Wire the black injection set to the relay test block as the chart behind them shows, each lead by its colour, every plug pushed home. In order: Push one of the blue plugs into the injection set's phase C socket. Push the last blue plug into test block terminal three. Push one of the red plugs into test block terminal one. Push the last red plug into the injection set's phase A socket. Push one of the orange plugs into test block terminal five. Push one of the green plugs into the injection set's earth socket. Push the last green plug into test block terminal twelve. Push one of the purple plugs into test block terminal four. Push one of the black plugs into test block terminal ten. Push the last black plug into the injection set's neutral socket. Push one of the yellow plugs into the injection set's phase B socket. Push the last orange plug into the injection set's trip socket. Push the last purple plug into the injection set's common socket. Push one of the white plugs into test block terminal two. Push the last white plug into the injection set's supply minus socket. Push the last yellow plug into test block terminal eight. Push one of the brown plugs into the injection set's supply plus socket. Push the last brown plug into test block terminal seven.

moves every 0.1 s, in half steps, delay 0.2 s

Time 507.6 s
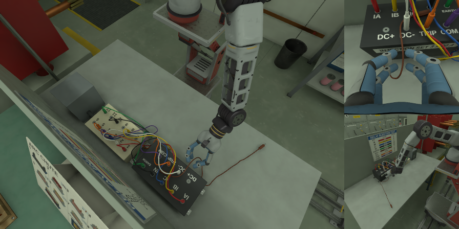C563 R522683292451569447426500568017t518483647i518516647m482517647r482483646e540558371

hold
Rt500504500i500496500m500496500r500503500
Rt500505500i500495500m500494500r500504500
Rt500505500i500495500r500505500
Rt500505500i500495500m500494500r500505500
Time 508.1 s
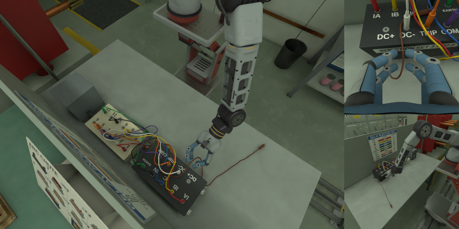C563 R522683292451569447426500568013t518485647i518514647m482515647r482484646e540557371

Rt500505500i500495500m500494500r500505500
Rt500505500i500494500m500494500r500505500
Rt500506500i500494500m500494500r500505500
Rt500507499i500493499m500494499r500505500
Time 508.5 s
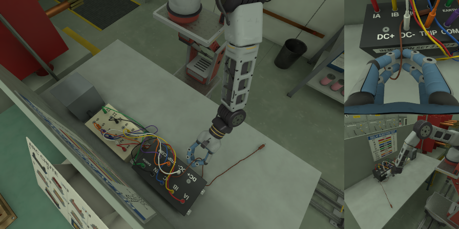C563 R522683292451569447426500568002t518491647i518509647m482508647r482490647e540557371

Rt500506499i500494499m500494499r500505500
Rt500503498i500496498r500507499
Rr500508499
Rt500518491i500476488m500478488r500521489
Rt500531482i500460473m500462472r500537473
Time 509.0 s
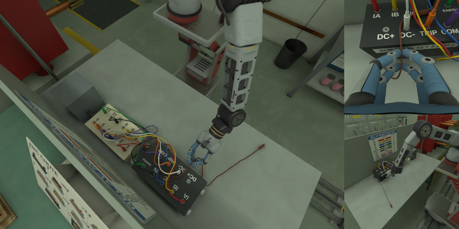C563 R522683292451569447426500568001t518492648i518509648m482505648r482493648e540557371

Rt500539472i500450457m500452455r500547457
Rm500452457r500545459
Ri500451459
Rt500534474i500455461
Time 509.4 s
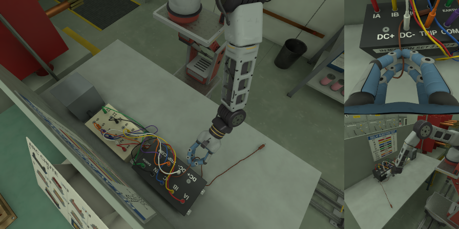C563 R522683292451569447426500568000t519496646i518505646m482504647r482496647e540557371

hold
hold
R504498499i500454461
R510496497498500502500t501535474
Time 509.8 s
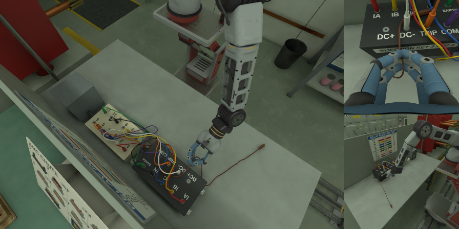C563 R522683292451569447426500568000t518496647i518505646m482504647r482496647e540557371

R523492493495500503500
R530490490495500505500
R534490487495500505500
R533492485493500505500
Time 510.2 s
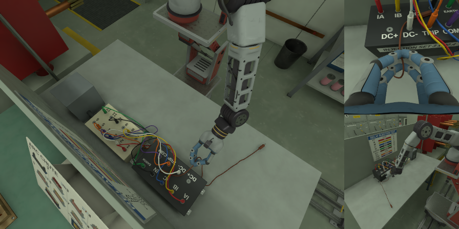C563 R525682291450567445426500568000t518496647i518505646m482504647r482496647e543558371

R533492483493500505500
R533492483495500505500
R531494482495500503500
R531496480495500503500
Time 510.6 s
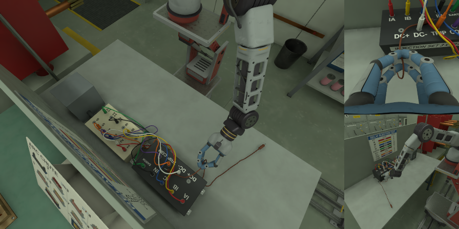C563 R532680288447563443427500568000t518496647i518505646m482504647r482496647e548561372

R531494478495500503500
R531496478495500503500
R531498480495500503500
R529498480497500504500
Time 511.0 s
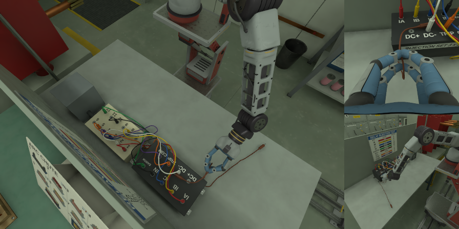C563 R539679283446560441427500568000t518496647i518505646m482504647r482496647e552565373

R523498483497500504500
R516498486
R511498492
hold
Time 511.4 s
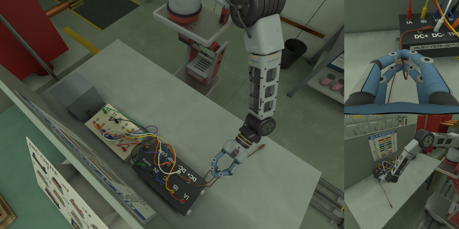C563 R544679280444558440427500568000t518496647i518505646m482504647r482496647e555570373

R502500498
hold
hold
hold
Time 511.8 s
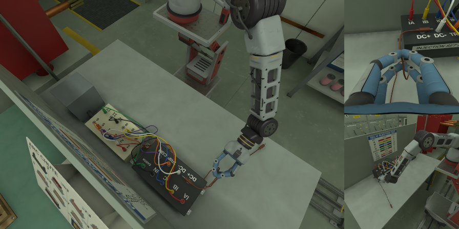C563 R544678279444557440427500568000t518496647i518505646m482504647r482496647e555570373

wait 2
R498500502 B500501500
R497500504 B500502500
R495500503 B500503500
R495500505 B500504500
R493500505 B500505500
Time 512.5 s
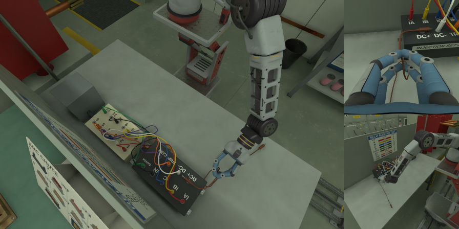C563 R544678279444557440427500568000t518496647i518505646m482504647r482496647e555569373

R491500507 B500505500
R489500508 B500506500
R486500510 B500507500
R486500510 B500509500
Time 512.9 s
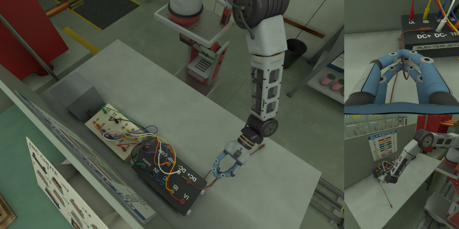C563 R544679279444558440427500568000t518496647i518505646m482504647r482496647e556568371

R484500512 B500510500
R484500512 B500510500
R482500514 B500511500
R482500515 B500512500
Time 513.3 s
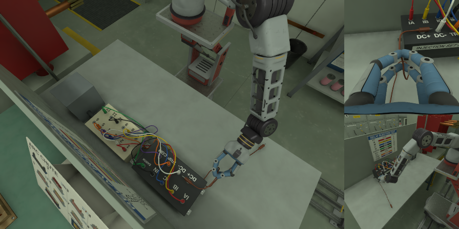C563 R544678279445557440426500568000t518496647i518505646m482504647r482496647e558566369

R482500515 B500513500
R479500517 B500513500
R479500517 B500513500
R479500519 B500514500
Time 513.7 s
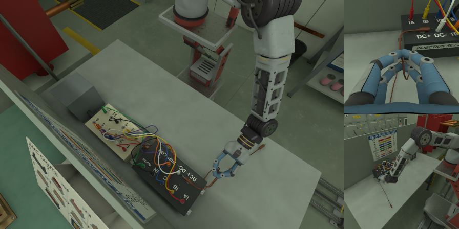C563 R544678279445557440426500568000t518496647i518505646m482504647r482496647e560563365

R477500519 B500515500
R475500519 B500516500
R475500521 B500516500
R475500521 B500516500
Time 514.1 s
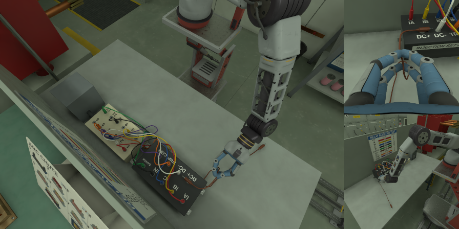C563 R544678279445558440426500568000t518496647i518505646m482504647r482496647e563560362

R472500522 B500517500
R472500522 B500517500
R472500522 B500518500
R472500522 B500518500
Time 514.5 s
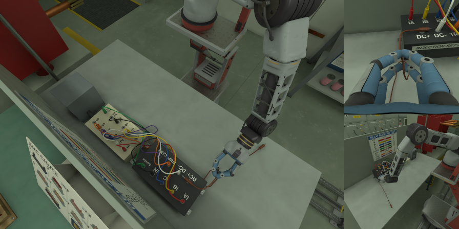C563 R544678280445558440426500568000t518496647i518505646m482504647r482496647e566557357

R472502522 B500518500
R472500522 B500518500
R471500522 B500518500
R472500522 B500518500
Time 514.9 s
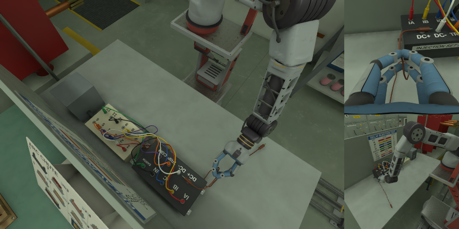C563 R544679280445558440426500568000t518496647i518505646m482504647r482496647e568555352

R472500524 B500518500
R472500524 B500518500
R472500522 B500518500
R472500522 B500518500
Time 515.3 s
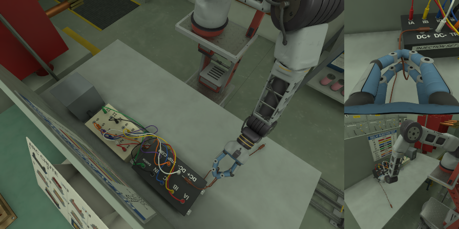C563 R544678280445558440426500568000t518496647i518505646m482504647r482496647e571553347

R472500522 B500518500
R472500522 B500517500
R472500522 B500517500
R473500520 B500516500
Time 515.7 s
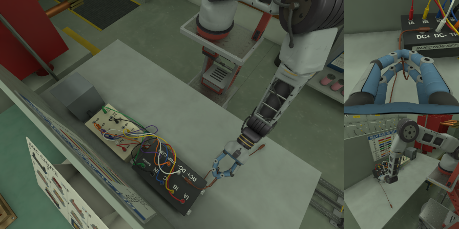C563 R544678279445558440427500568000t518496647i518505646m482504647r482496647e573551344

R477502519 B500516500
R477500519 B500515500
R477500519 B500515500
R475500519 B500515500
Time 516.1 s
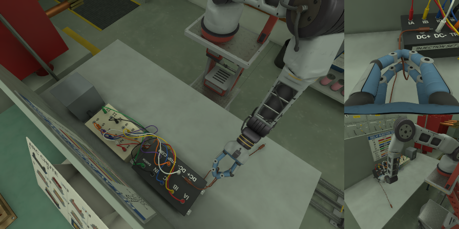C563 R544679280445558440426500568000t518496647i518505646m482504647r482496647e575550338

R479500517 B500514500
R480500515 B500513500
R481500517 B500512500
R482500515 B500512500
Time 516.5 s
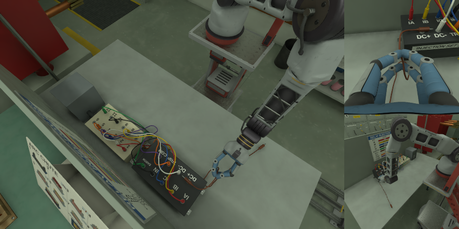C563 R544678279445558440426500568000t518496647i518505646m482504647r482496647e576549334

R484500514 B500511500
R484500512 B500510500
R486500512 B500509500
R486500510 B500509500
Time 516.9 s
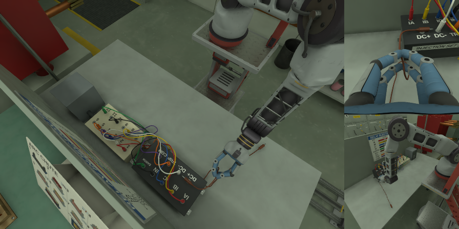C563 R544679280445558440427500568000t518496647i518505646m482504647r482496647e577549331

R488500510 B500508500
R491500509 B500507500
R491500507 B500505500
R491502505 B500504500
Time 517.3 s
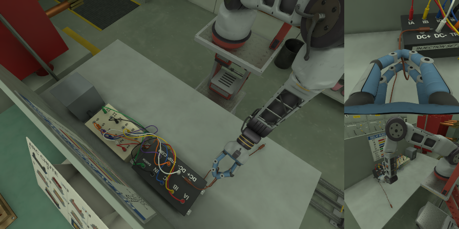C563 R544678279445558440427500568000t518496647i518505646m482504647r482496647e578548329

R493500505 B500504500
R497500504
R498500502 B500502500
R498500502
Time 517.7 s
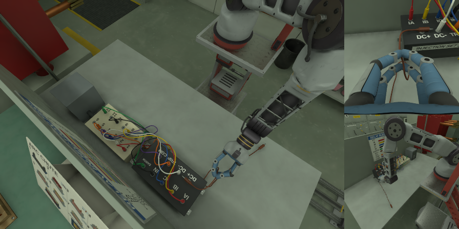C563 R544679279445558440427500568000t518496647i518505646m482504647r482496647e578548328

hold
hold
hold
R500502500t501533476i500456463m500454460r500543463
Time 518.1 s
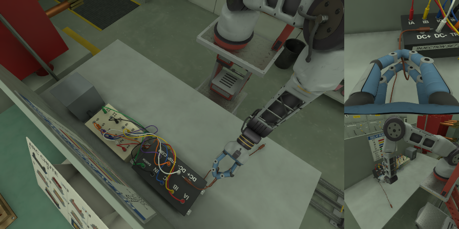C563 R544678279445558440427500568000t518496647i518505646m482504647r482496647e578548327

R500506500t501518487i500472480m500471478r500527479
R500508500t501492498i500502497m500503496r500497496
R502506502t501478500i500522500m500522499r500478500
R504502503t501476501i500526502m500523501r500478502
